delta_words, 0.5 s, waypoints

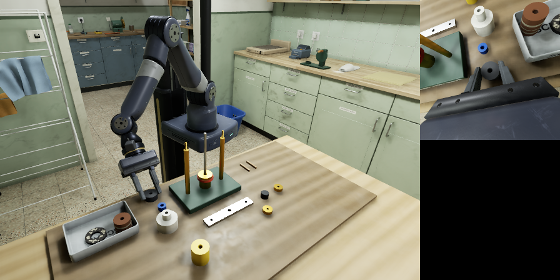R -173 510 594, 41 71 -57, -82 1 -58, 40. Base. Camera 1360, 0 48 88, 100 -1 0

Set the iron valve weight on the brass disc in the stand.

R right 7 up 34 away 1 tipaway 0 close 9 B500500500
